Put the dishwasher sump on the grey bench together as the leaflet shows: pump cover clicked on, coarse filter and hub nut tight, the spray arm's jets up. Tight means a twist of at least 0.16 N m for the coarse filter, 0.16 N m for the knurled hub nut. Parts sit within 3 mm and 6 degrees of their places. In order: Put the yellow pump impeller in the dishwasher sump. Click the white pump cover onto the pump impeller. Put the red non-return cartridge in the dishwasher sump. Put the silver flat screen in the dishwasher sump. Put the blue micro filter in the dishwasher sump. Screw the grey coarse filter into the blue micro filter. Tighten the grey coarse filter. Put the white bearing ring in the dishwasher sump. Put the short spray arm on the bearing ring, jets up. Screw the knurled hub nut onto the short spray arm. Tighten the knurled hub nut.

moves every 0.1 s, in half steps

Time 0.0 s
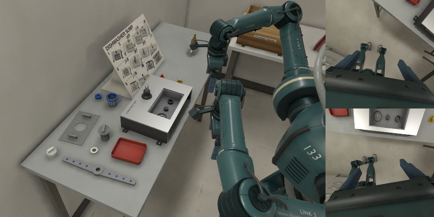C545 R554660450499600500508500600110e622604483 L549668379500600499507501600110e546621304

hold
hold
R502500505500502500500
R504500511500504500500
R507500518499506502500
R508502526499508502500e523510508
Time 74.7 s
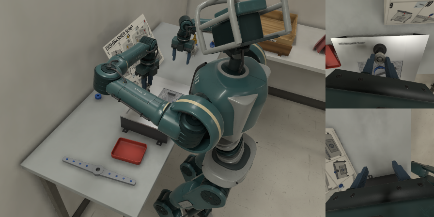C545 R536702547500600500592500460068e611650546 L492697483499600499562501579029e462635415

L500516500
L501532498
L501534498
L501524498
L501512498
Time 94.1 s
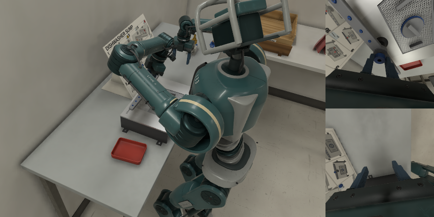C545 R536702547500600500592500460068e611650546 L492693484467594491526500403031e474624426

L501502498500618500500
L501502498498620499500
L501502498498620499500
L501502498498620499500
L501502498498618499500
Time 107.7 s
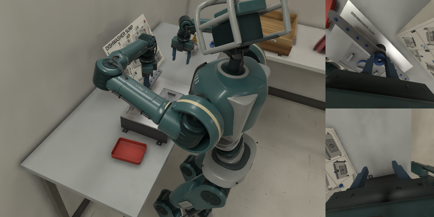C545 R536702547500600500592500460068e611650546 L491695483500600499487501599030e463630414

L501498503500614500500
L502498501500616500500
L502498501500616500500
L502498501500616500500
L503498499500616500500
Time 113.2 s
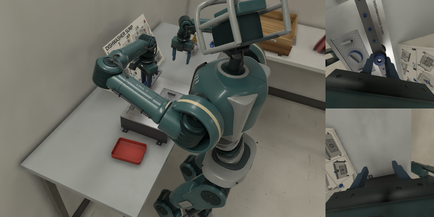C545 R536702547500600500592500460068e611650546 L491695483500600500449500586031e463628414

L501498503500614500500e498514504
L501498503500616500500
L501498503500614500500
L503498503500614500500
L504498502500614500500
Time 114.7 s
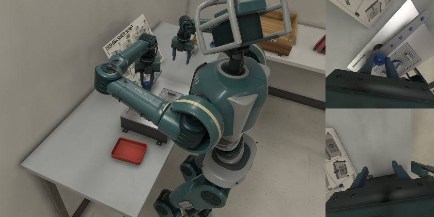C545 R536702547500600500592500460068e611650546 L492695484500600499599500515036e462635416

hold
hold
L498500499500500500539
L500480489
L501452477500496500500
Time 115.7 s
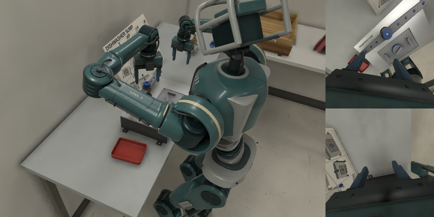C545 R536702547500600500592500460068e611650546 L493677467500600500597500526080e458626401

L501488483
hold
L500500500
hold
hold
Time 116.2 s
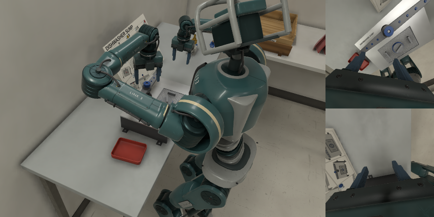C545 R536702547500600500592500460068e611650546 L493676465500600499596500527080e457625400

hold
hold
hold
hold
hold
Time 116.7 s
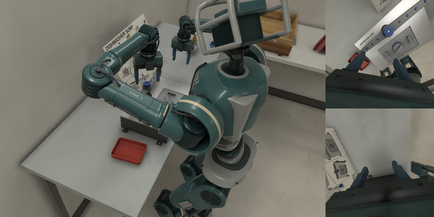C545 R536702547500600500592500460068e611650546 L493676465500600499596500527080e457625400

done
